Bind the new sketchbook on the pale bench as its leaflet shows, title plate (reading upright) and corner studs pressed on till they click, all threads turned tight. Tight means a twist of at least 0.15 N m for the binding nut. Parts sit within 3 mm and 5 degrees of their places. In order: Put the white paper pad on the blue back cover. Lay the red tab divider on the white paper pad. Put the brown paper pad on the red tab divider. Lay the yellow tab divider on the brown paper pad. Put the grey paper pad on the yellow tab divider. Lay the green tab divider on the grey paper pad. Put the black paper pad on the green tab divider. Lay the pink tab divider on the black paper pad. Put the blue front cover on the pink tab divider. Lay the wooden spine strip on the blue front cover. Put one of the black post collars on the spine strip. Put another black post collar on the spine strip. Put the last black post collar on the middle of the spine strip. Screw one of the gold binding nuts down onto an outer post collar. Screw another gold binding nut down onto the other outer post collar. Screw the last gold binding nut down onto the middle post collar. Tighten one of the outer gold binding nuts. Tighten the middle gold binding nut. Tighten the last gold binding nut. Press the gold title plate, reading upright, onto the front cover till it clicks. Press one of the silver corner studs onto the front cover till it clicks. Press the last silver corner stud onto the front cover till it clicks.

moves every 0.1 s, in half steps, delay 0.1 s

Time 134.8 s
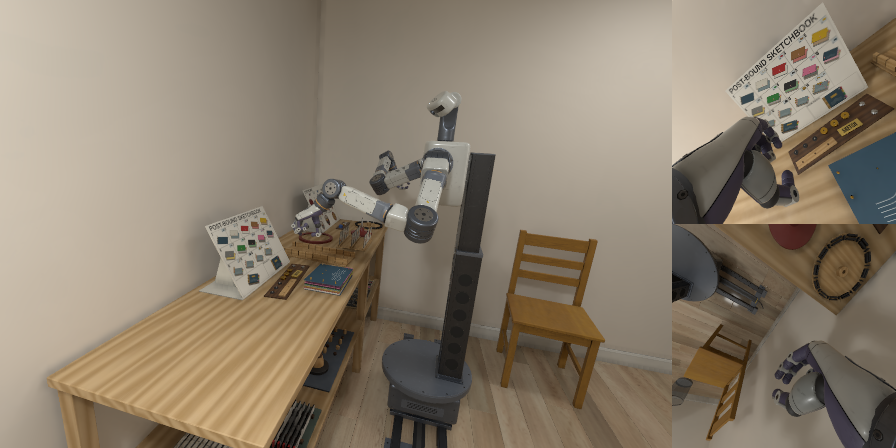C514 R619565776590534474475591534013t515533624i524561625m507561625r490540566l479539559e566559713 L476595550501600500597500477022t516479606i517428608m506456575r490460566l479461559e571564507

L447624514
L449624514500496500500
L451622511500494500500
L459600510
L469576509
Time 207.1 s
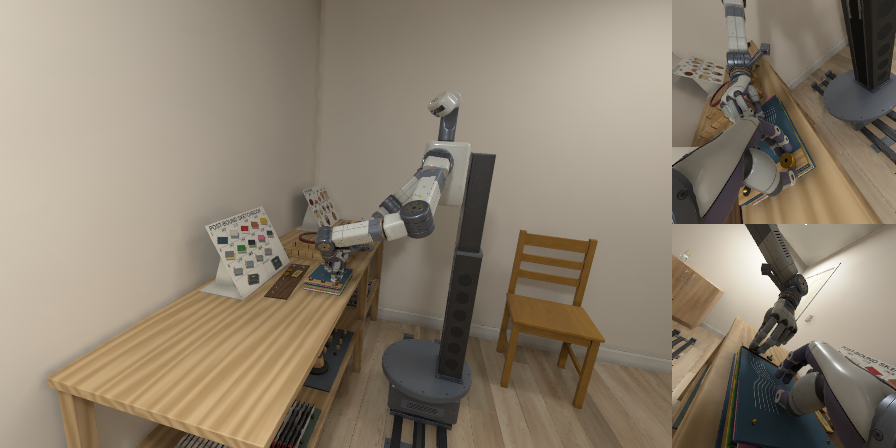C514 R506637582467574442463433435009t515537622i524561625m507561625r490540566l479539559e578583681 L507635550500600499480499402025t516473624i524434626m506433626r490459564l479461558e568560506

L496502501500388502500e550430452
L498502500502414502500
L498502500502438502500
Rt501468504 L496502501500452500500e490446485
L496502501500454500500
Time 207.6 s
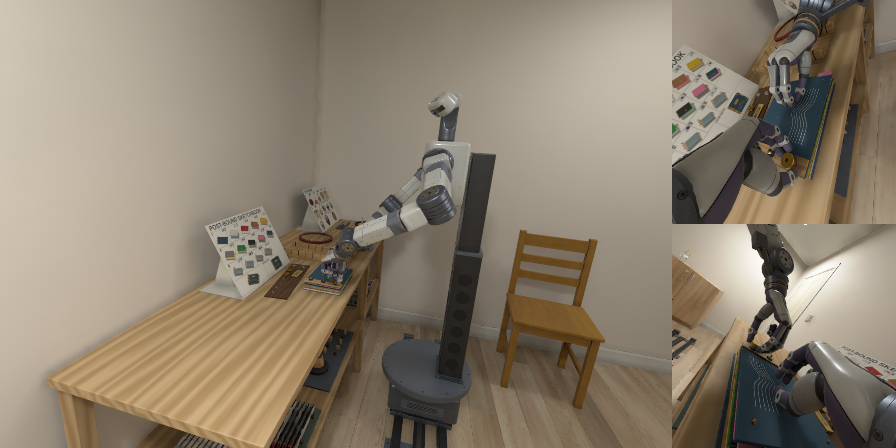C514 R506637582467574442463433435009t515537622i524561625m507561625r490540566l479539559e578583681 L507635550500600500553500415025t516473624i524434626m506433626r490459566l478461560e578546496

L496502501500456500500e487456492
Rt501468505 L500502502502456500500e512496496
Rt501469505 L501502504502456500500e544540500
L498502500502454500500
L495502497500452500500
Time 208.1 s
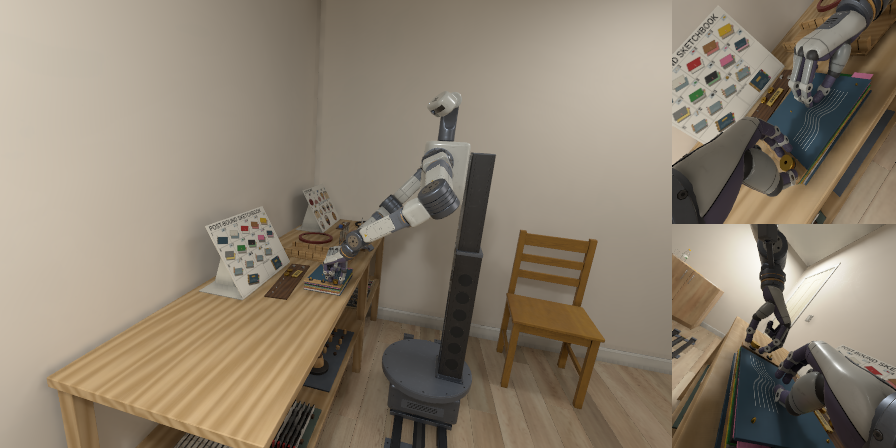C514 R506637582467574442463433435008t516539622i524561625m507561625r490540566l479539559e578583681 L507635551501600500580500440025t515474624i524434626m506433626r490459566l478461560e579541494

Rt500467504 L495502495498452500500t499500500
L495504497498440500500
L496504499500420500500
Rt500466504 L496502499500398500500
Rt499466504 L496502499498386500500
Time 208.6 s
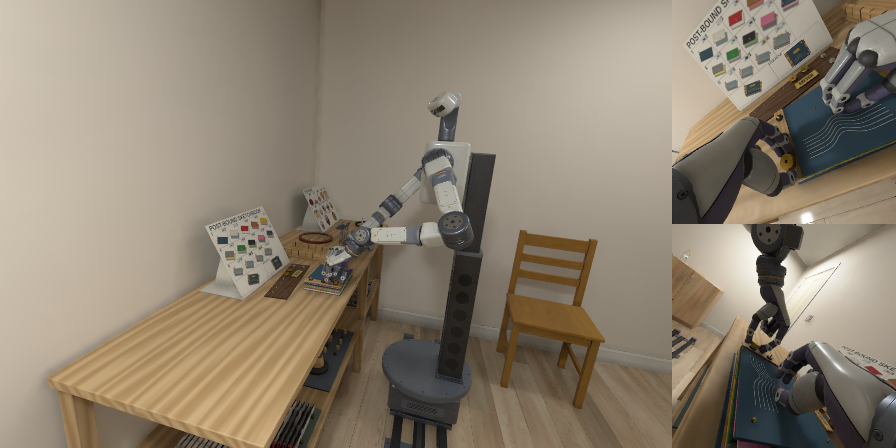C514 R506637582467575442463433435008t516539622i524561625m507561625r490540566l479539559e578583681 L507635550500600501600500490025t515474624i524434626m506433626r490459566l478461560e599567503

L496502499498382500500t501500500e511628646
Rt499465504 L496504501498380500500
L496502501500382500500t500494500i499506500m500506500e457582644
R499528504 L496504503500380498500t500499500
Rt499464503 L496502503500380498500i500506500m500506500e421546633
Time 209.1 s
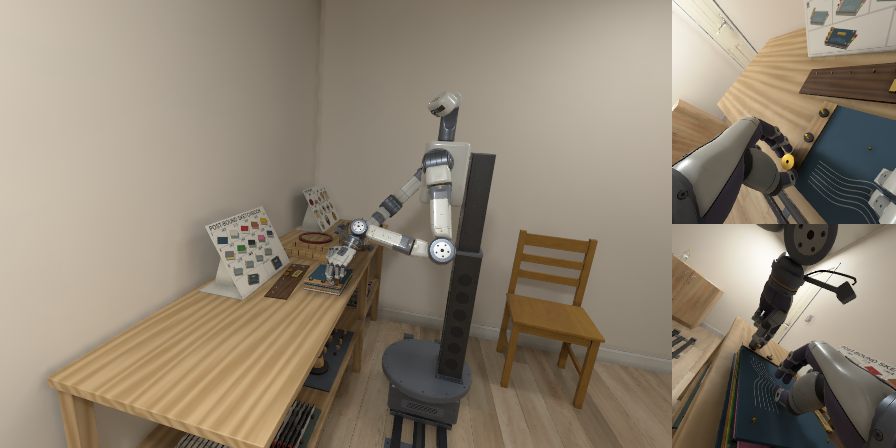C514 R506637582467574442463433435008t515539622i524561625m507561625r490540566l479539559e578583681 L507635550499600501561500579022t514473625i524436626m506436626r490459566l478461560e602596538

L494502503498380498500i500506500m500506500
L494504503498414498500i500501500m500504500
R499528506t499464504 L494504503500498498500t501490498i499503499m500504498r500500499
L496504501500576498500t502482495i498507497m499508495r500500497l501500497e549488424
Rt499465504 L496504501500618498500t502476492i498512495m499512493
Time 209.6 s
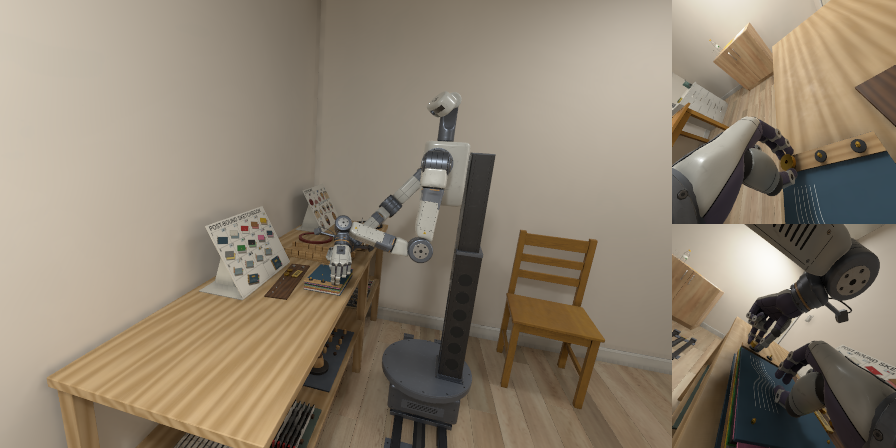C514 R506637582467574442463433435009t515538621i524561625m507561625r490540566l479539559e578583681 L507635550499600500511500599017t515472624i524440626m506439626r490459566l478461559e589603561

L496502501500622498500t501480494i498510496m500511495r500500497e571454364
L494502501500622498500t501478493i498511496r500500497l501500498
L496502501500624500500l501500498
Rt500466504 L496502501502624500500r500500497l500500498e522394345
L496502501502622500500t500478492r500500497l500500498
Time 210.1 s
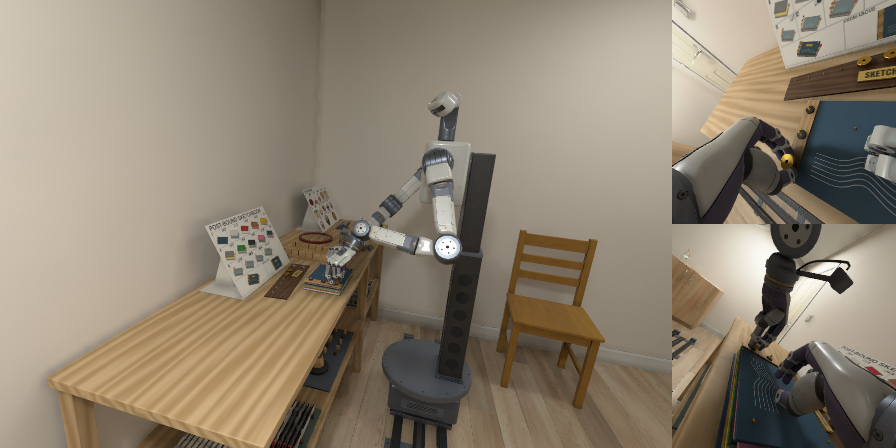C514 R506637582467574442463433435009t515538622i524561625m507561625r490540566l479539559e578583681 L507635550500600499590500543015t516471624i524440625m507440626r490460561l479461555e604591529

L496502501502616500500
L498502502502606500500m499511495r500499497l500499498
L496502501502586500500
Rt500467504 L496502501502562500500
L496502501502550500500t501486496i499508497m500508496r499499499l500499499
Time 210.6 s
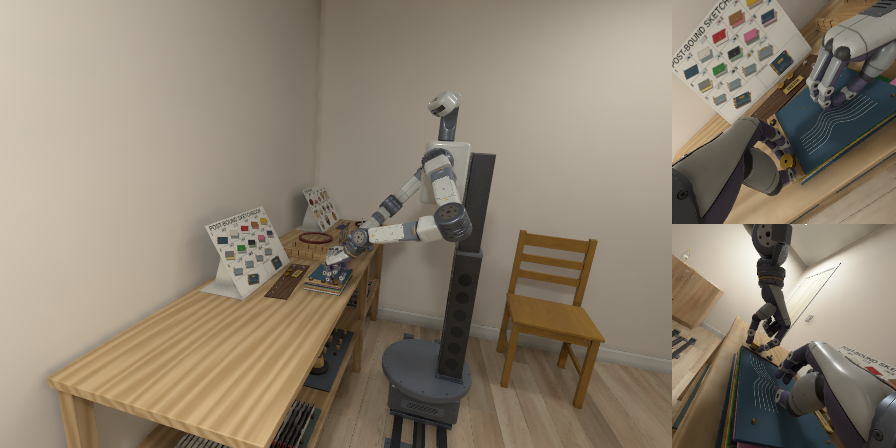C514 R506637582467574442463433435009t515538622i524561625m507561625r490540566l479539559e578583681 L507635551500600500591500459015t515470624i524441625m506440626r490459557l479460552e594559499

L496502501502546500500l500499499
L498502498500546498500t501485496i499507498r500499499
L497502496500544498500i498506498m500507497r500499499l500499499
L495502495500542500500
Rt500468504 L495502497500542500500t501482495i498508497m500509497e511538506
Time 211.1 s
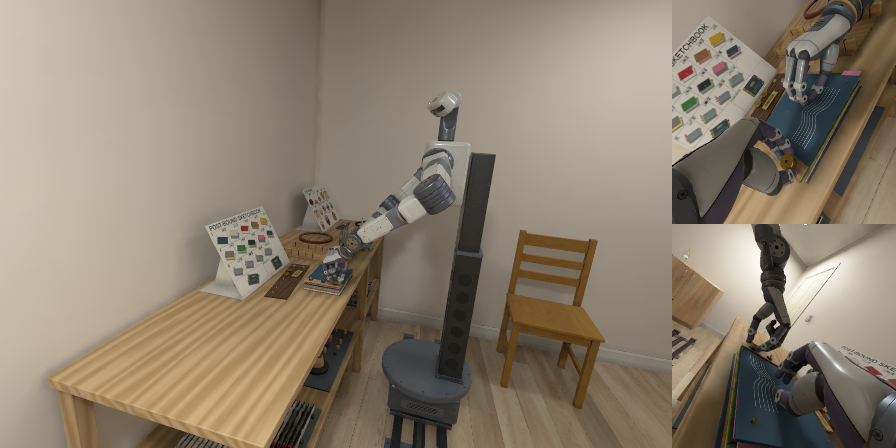C514 R506637582467574442463433435009t516538622i524561625m507561625r490540566l479539559e578583681 L507635551500600500569499427016t515471624i524440625m506440625r490458556l478458551e575537494

L496502499500544500500t500481494i498511496m500510496
L498502498500544500500t500478493i498512496
Rt500468505 L496502499500556498500m499511495
L496504499500582498500
L496504499502606498500
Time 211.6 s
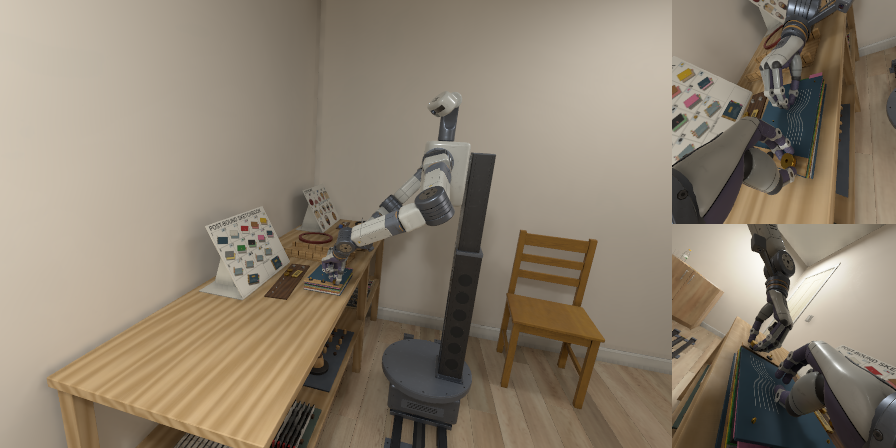C514 R506637582467574442463433435008t516539622i524561625m507561625r490540566l479539559e578583681 L507635550500600499534499406015t516470624i525440626m506439626r490457556l478458551e577547497

L496502499502620498500
L496502499500622498500
Rt500467504 L496504499500622498500
Rt500466504 L496504499500620498500t500488496i498508497m500507497
L496502499498622498500t500498500i500501500m500501500
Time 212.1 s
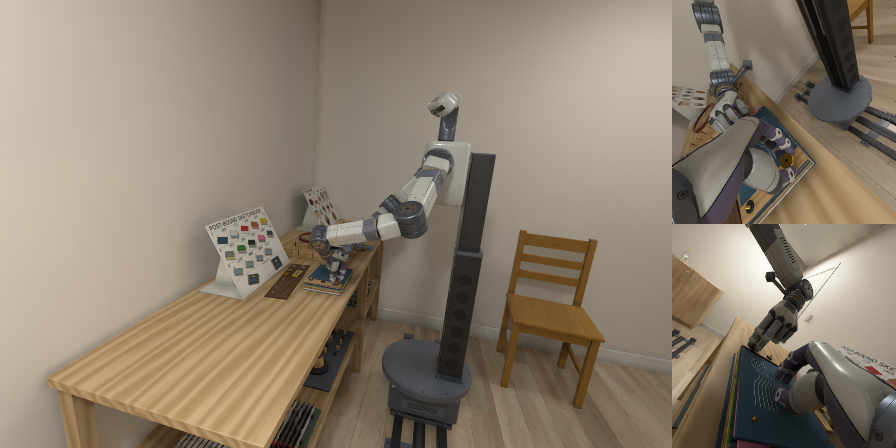C514 R506637582467574442463433435008t516539622i524561625m507561625r490540566l479539559e578583681 L507635550499600501439500421014t515469624i525440626m506439626r490457556l478458551e563561509

Rt500465504 L496502499498604498500t500502500i500498500m500498500
L496502499498564498500t500504500i500496500m500496500
Rt500464504 Lt500505500i500496500m500496500
Lt500503500m500497500
Rt499464503 Lt500500499
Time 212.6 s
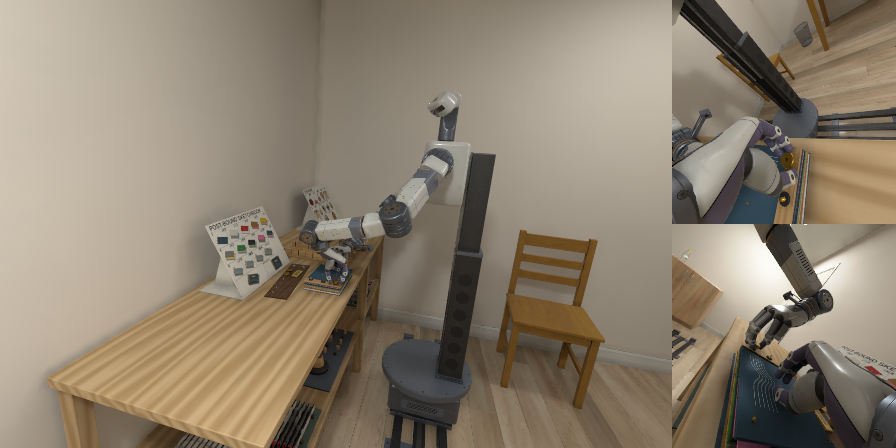C514 R506637582467574442463433435008t516539622i524561625m507561625r490540566l479539559e578583681 L507635550499600500405499467024t516474624i525435626m506435626r490457556l478458551e553564518

Rt499463503 Lt500499500i499498500m500498500r500500503l500501503
Lm500499499r500501504
L498504500500498498500m501499499r500502507l501502506
L498504500500464500500t499500500l501501503
L498502500500420500500r500499504
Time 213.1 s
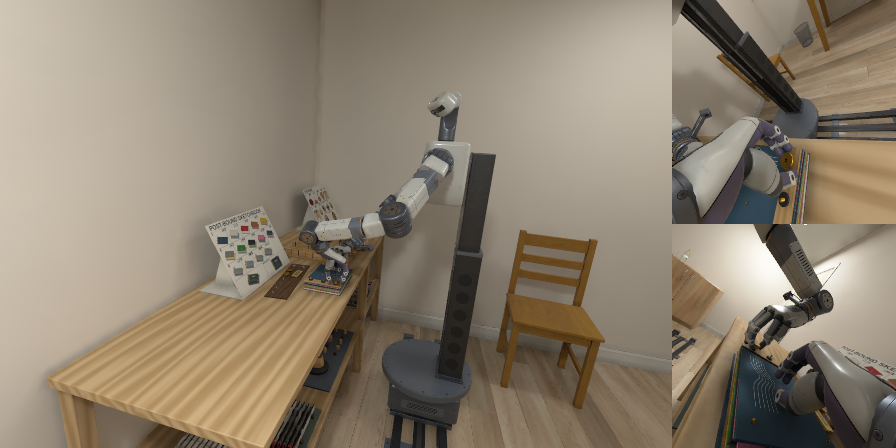C514 R506637582467574442463433435009t516538622i524561625m507561625r490540566l479539559e578583681 L507635551500600500406500466025t516474624i524433626m506433625r490459561l478460556e553564518

L499502496500390500500r500500502l500500502
Rt499464504 L497502496502378500500i499500499r500500502e570474439
L497502496502376500500
L496500499502380500500r500501501l500500501
L496502501500380500500r500501501
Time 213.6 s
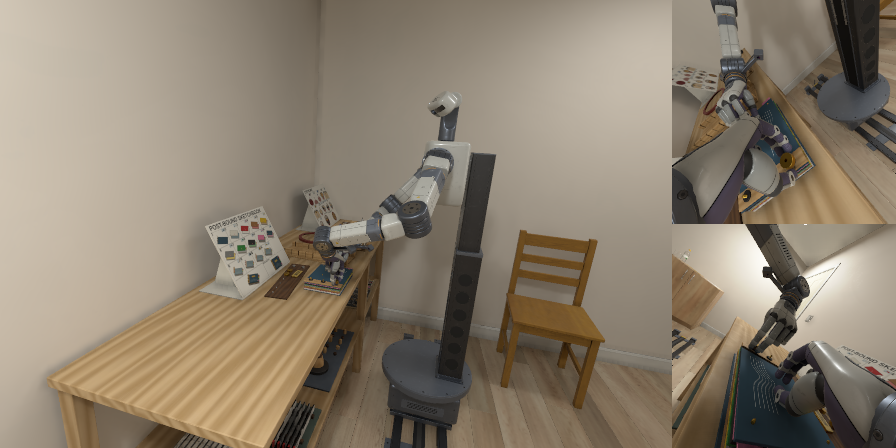C514 R506637582467574442463433435009t515538622i524561625m507561625r490540566l479539559e578583681 L507635550500600499472500404026t515474624i523433625m506433625r490459565l478460558e566560507

L496502499500380502500
L498502500502402502500l501501501e536430458
L498500500502430502500
L494502501500450502500e493444483
L496504499500456500500
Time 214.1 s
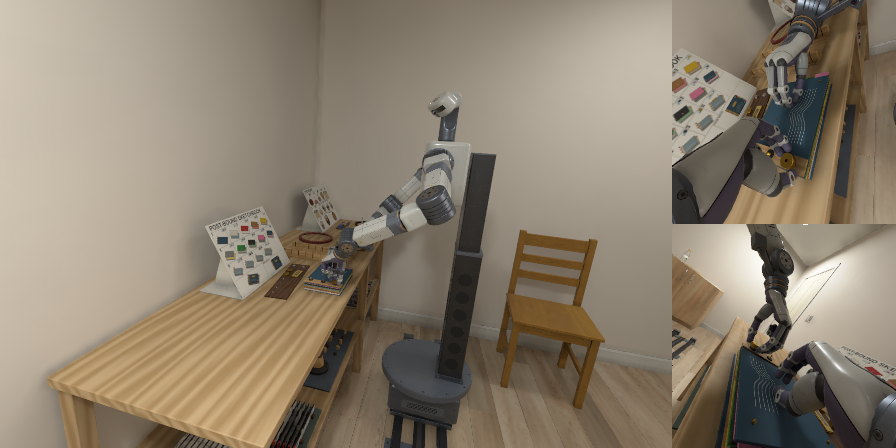C514 R506637582467574442463433435009t515538622i524561625m507561625r490540566l479539559e578583681 L507635550500600500550500413026t515474624i523433625m506433625r490460566l479461559e578546496

L498504498500458500500
L498502500502458500500e495474495
L499502504502458500500e520508497
L499502504502456500500e553550500
L498502498500454500500
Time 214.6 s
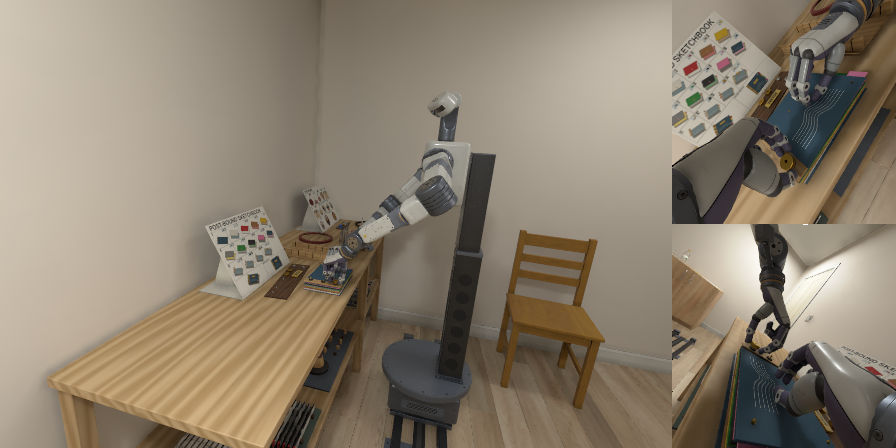C514 R506637582467574442463433435009t515538622i524561625m507561625r490540566l479539559e578583681 L507635551500600500577500436026t515474624i523433625m506433625r490460566l479461559e577538494

L495502495500454500500
L495502495498454500500
L496504499498438500500
L496504499500414500500
L496502499500396500500
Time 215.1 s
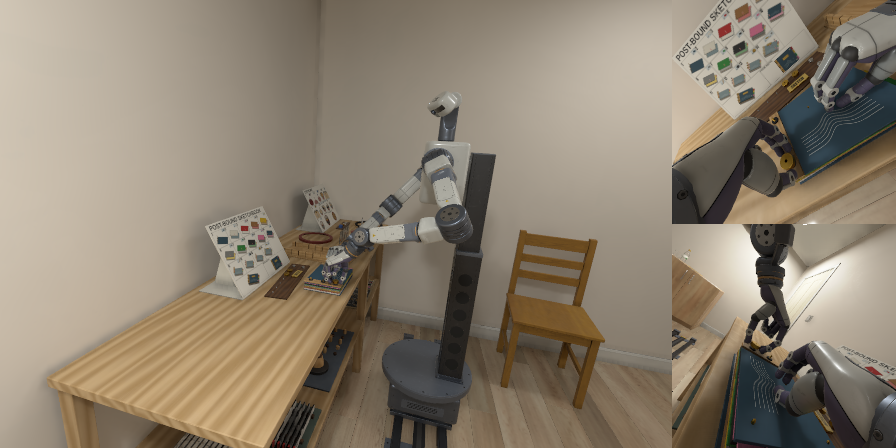C514 R506637582467574442463433435009t515538622i524561625m507561625r490540566l479539559e578583681 L507635550500600500597500477026t515474624i523433625m506433625r490460566l479461559e595560500

L496502499500386500500e540642636
L496502501498382500500
L494504501498380500500
L494502503500380498500t500496500i500504500m500505500e451584647
L496504503500380498500
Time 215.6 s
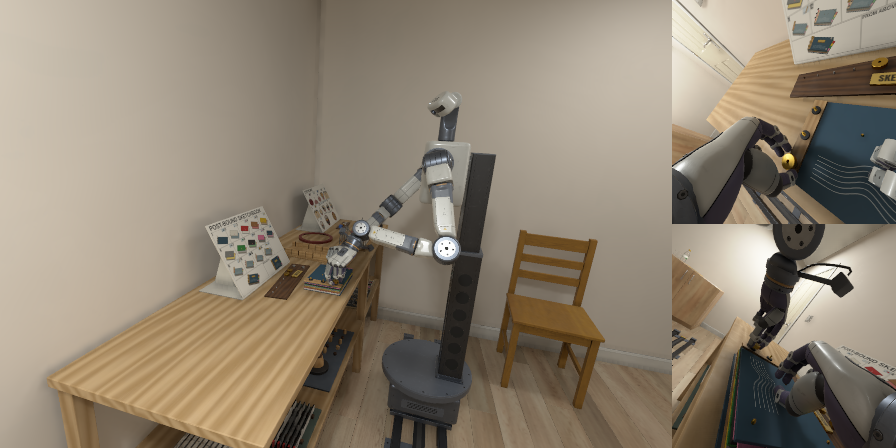C514 R506637582467574442463433435009t515538622i524561625m507561625r490540566l479539559e578583681 L507635550499600501574500568026t515474624i523433625m506433625r490460566l479461559e604593532

L494502503500380498500t501500500m500505500
L494502503498380498500t501501500i500504500m500505500e411524622
L494502503498404498500m500505500
L494502503498448498500i500504500m500505500
Lt501493498i500502499m500503498
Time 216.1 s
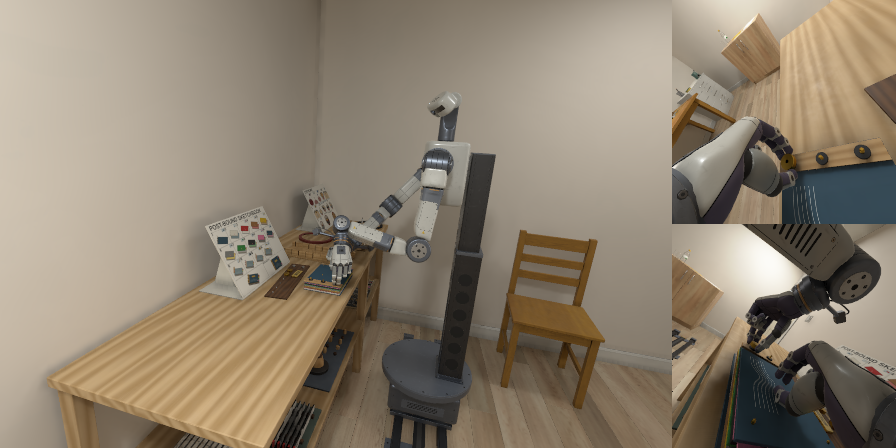C514 R506637582467574442463433435009t515538622i524561625m507561625r490540566l479539559e578583681 L507635550499600500490500599020t515474624i524438625m507439626r490460566l479461559e587603562

Lt502479494i499508497m499510495r500499498l500500498
L494504501t504467487i498514494m499515491r500500497
Lt503473491i498512496m499514494l501500497
Lt503476492r500500497
L494502499502526500500t504472489i497514495m498515493r500500497l501499497
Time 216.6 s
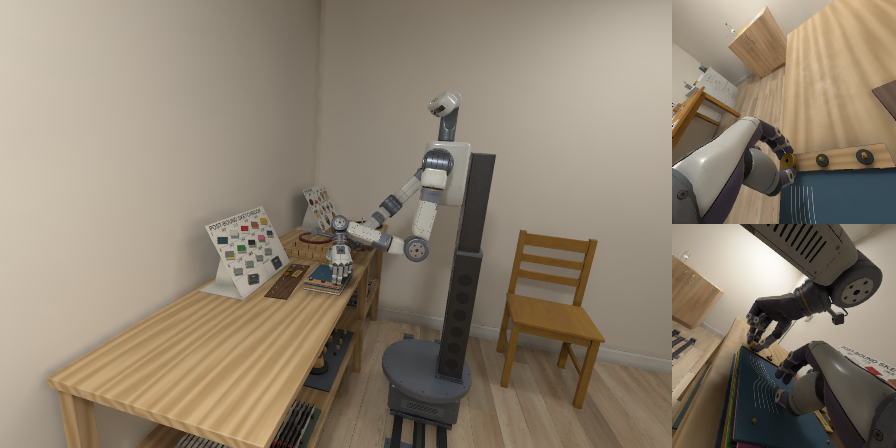C514 R506637582467574442463433435009t515538622i524561625m507561625r490540566l479539559e578583681 L507635550500600499488501599015t514470624i524439625m507440625r490460563l479461557e585603564

L494502499502568500500t506468487i497516494m498517492r500500497
L494502499500604500500t506467486i497517493m499517491r500500497l500500498e574486398
L494502499500620500500r500500497l500500498
L494502499500622500500l500500498
L492502503502622500500r500499498l500499498e558432356
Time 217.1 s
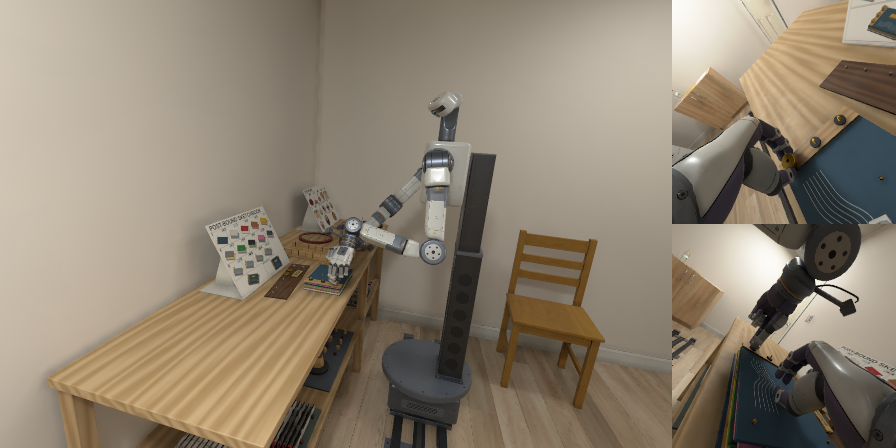C514 R507637582467574442463433435009t515538622i524561625m507561625r490540566l479539559e578583681 L507635550500600500553500585014t514470624i524440625m508442625r490460559l479460553e597600548

L494502503502622500500e536410349
L495502505502622500500
L497502505502616500500r499499499l500499499
L497502505502612500500e452356370
L499504504502600500500
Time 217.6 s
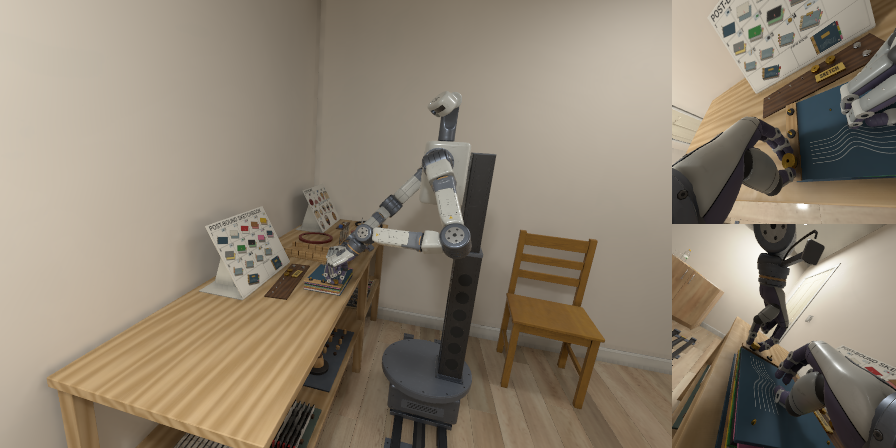C514 R506637582467574442463433435009t515537622i524561625m507561625r490540566l479539559e578583681 L507635550500600499600500499014t514470624i524440625m508441625r490459557l478459551e604578513

L499502504502576500500t506467485r500499499
L501502504502556500500
L501504504502546498500
L501504506502544498500
R499528506 L501502504502542498500
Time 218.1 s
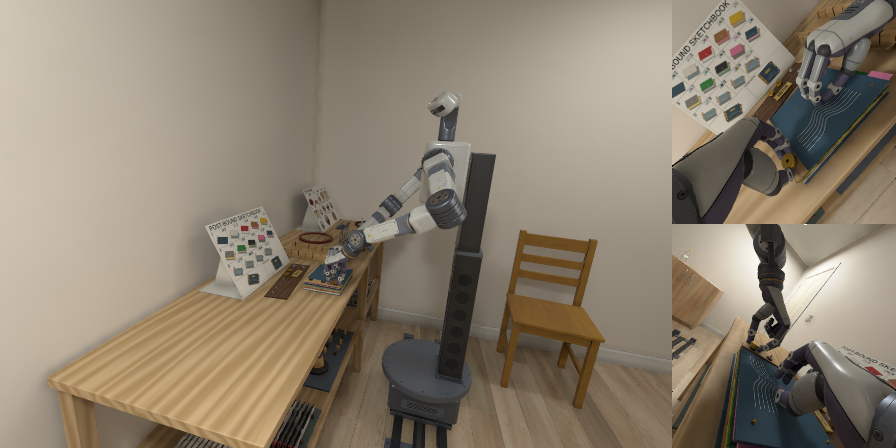C514 R506637582467574442463433435009t515537622i524561625m507561625r490540566l479539559e578583681 L506635550499600499583500444014t513470624i524440625m508441625r490458556l478459551e585548495

L500502500502540498500t508466485r500499499
L500504498500540498500
L500502500500542498500e509530505
L502502500502544498500e525554506
L502502500502542498500
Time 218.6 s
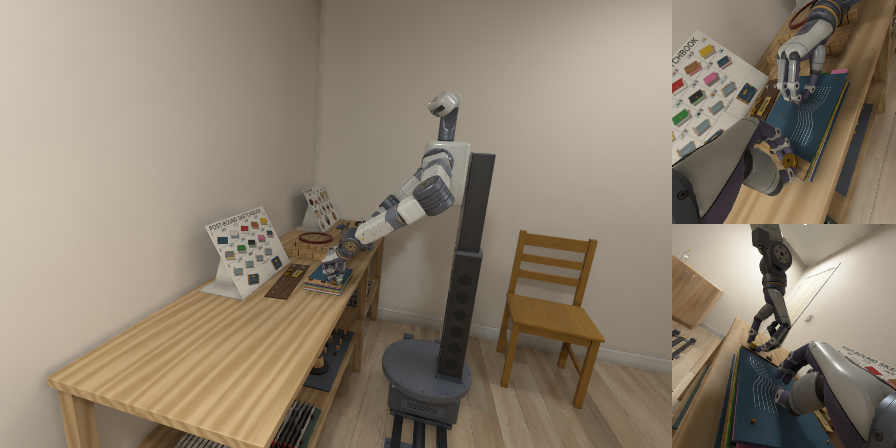C514 R506637582467574442463433435009t515537622i524561625m507561625r490540566l479539559e578583681 L506635550499600499558500419014t515470624i524440625m508442625r490457556l478459551e575539495

L502504500500546498500
L502504500500572498500
L502504500500596498500
L502502500502586498500
L498502498500500500500
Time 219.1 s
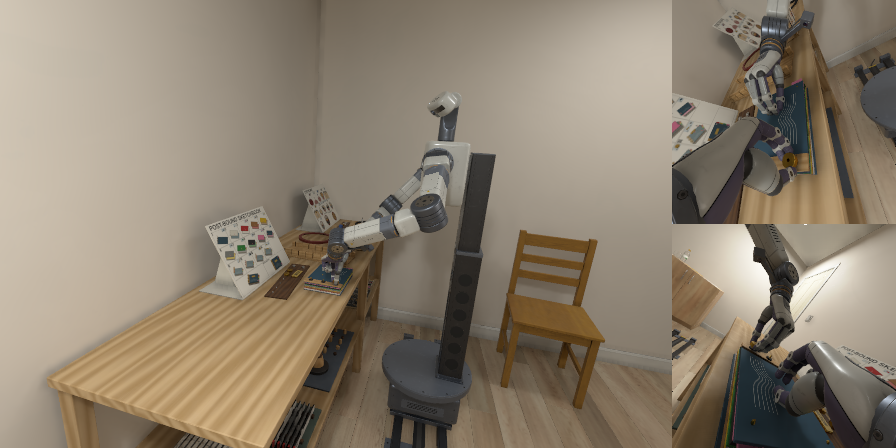C514 R506637582467574442463433435009t515537622i524561625m507561625r490540566l479539559e578583681 L506635551499600500505500400014t516470624i524439625m508442625r490457556l478459551e575553500

hold
hold
R499528506
hold
hold
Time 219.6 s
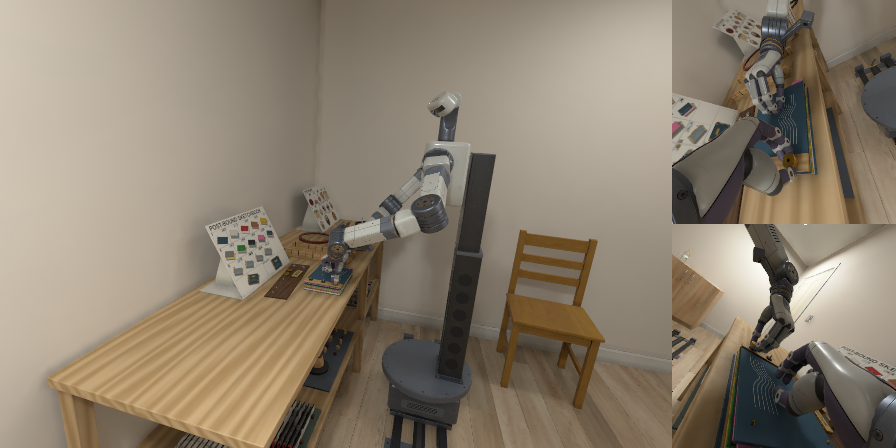C514 R506637582467574442463433435009t515537622i524561625m507561625r490540566l479539559e578583681 L506635551499600500513500401014t516470624i524439625m509442625r490457556l478459551e575553500

hold
Lt505468486m497515492
Lt502484495i498508497m498507497
Lt500501500i500499500m500499500
Lt500502500i500498500m501498500
Lt500504500i500496500m501496500
Lt500504500i500495500m500493500r500502502l500501501
Li500495500m499493499r500501503l500501503
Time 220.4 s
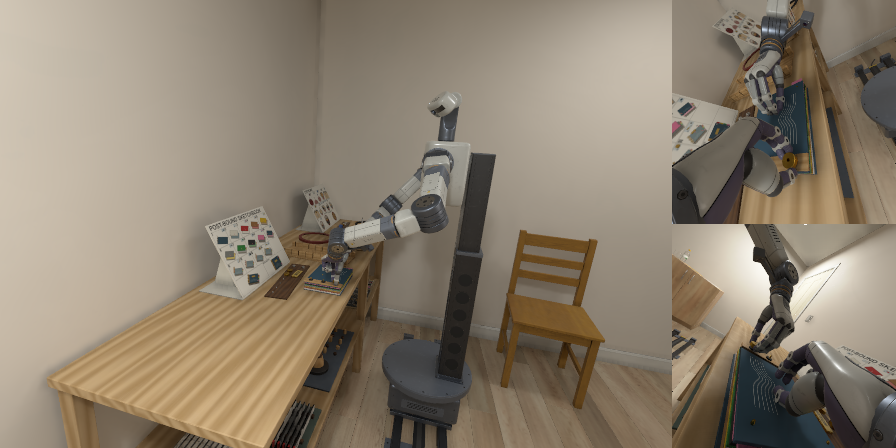C514 R506637582467574442463433435009t516537622i524561625m507561625r490540566l479539559e578583681 L506635550499600500513500401020t516472624i524436625m509439625r490457556l478459551e575553500

Rt498465503 Lt499500500i500499500m498495500r500502507l501502506
Lm498499500
hold
Lr500500502l500500502
Lr500500502l500500502
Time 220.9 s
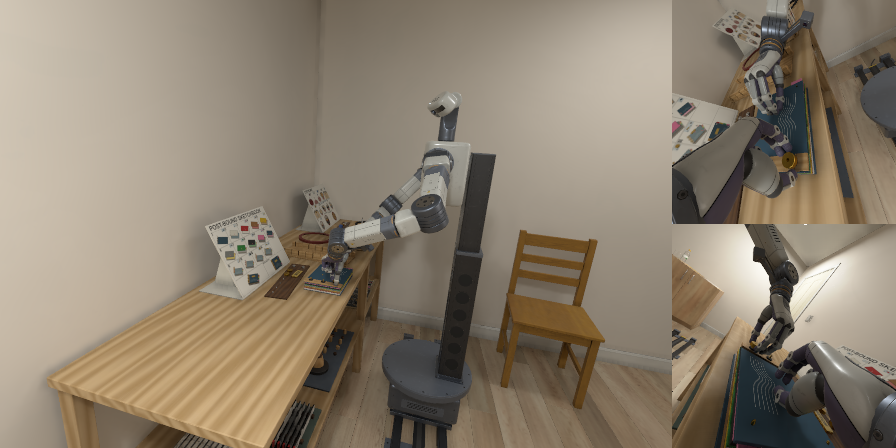C514 R506637582467574442463433435009t515537622i524561625m507561625r490540566l479539559e578583681 L506635550499600500513500401026t515474624i524433625m507433625r490460563l479461557e575553500

Lr500500502
Lr500500502l500500502
L498502500500490498500r500500502
L500504498500456498500
Rt499466503 L501504496500426498500e518438471
L504502497502426498500
Rt499466504 L500500500502444500500e486436484
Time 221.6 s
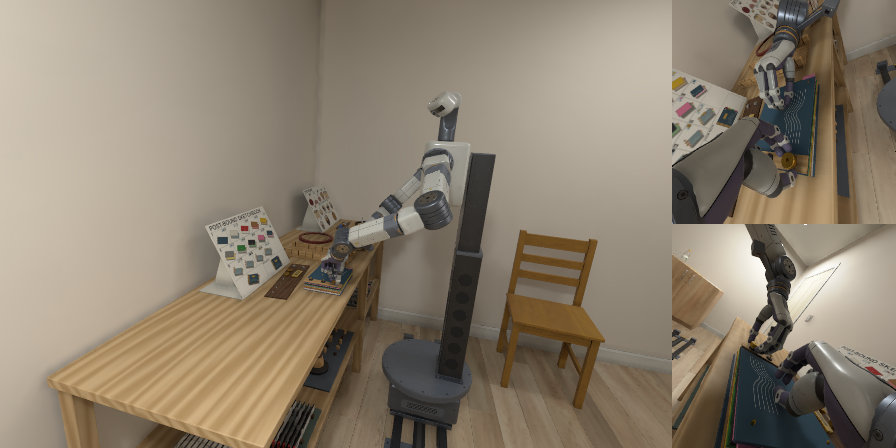C514 R506637582467574442463433435009t515537622i524561625m507561625r490540566l479539559e578583681 L507635550500600499538499407026t515474624i524433625m506433625r490460566l478461560e577548497

L498502500500456500500
Rt499467504 L496502499500458500500
L496502501502462500500t500497500i500504500m500504500e501484496
Rt499467504 L496502501502474500500
Lt500497500i500504500m500504500
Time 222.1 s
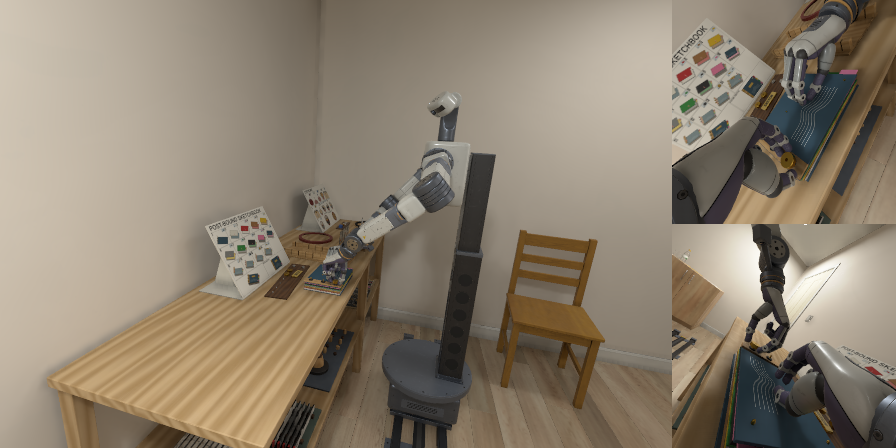C514 R506637582467574442463433435009t515537622i524561625m507561625r490540566l479539559e578583681 L507635550500600500572500430024t515473624i524434625m506433625r490460566l478461560e574536494

Lt500497500i500499500m500505500
Rt499467504
Lt501496499i499503499m500502499
Lt502481494i498511497m499508496r500500497l501500498
Lt504468487i497517495m499514493
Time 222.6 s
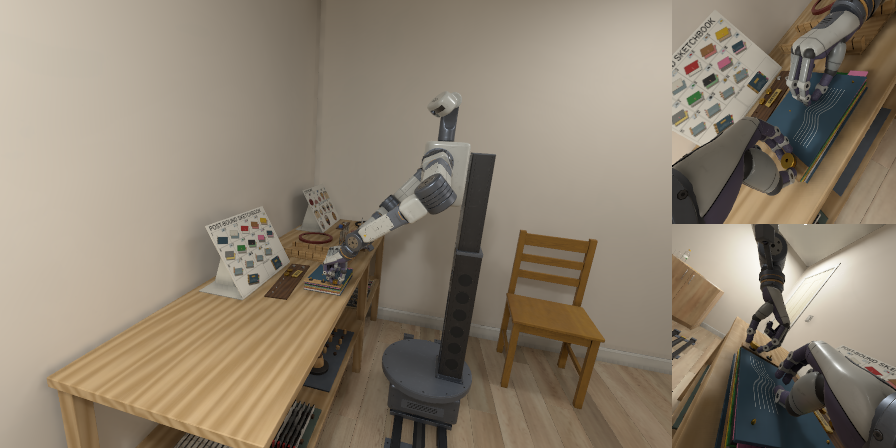C514 R506637582467574442463433435009t515537622i524561625m507561625r490540566l479539559e578583681 L507635550500600500575500434018t515471624i524436625m507438625r490460566l478461560e576537494

Lm499514493r500500497l501500497
L498502500t503475491i498514496m500511495r500500497l501500497
Lr500500497
Lr500500497l500500498
Lt503473489i498515495m499512495r500500497l500500498
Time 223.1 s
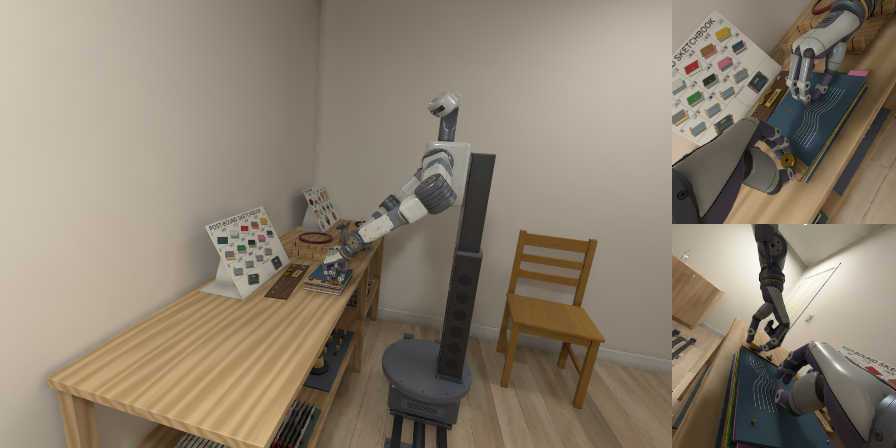C514 R506637582467574442463433435009t515537622i524561625m507561625r490540566l479539559e578583681 L507635550500600500575500434015t515469624i523438625m507439624r490460561l479461555e576537494

Lt504469487i498516494m499513494l500500498
L498504500500506500500t505464483i497519492m499516492r500499497l500499498
L498504500500516500500m499516492l500499498
L498504498500526500500
L498502498500530498500r499499499l500499499
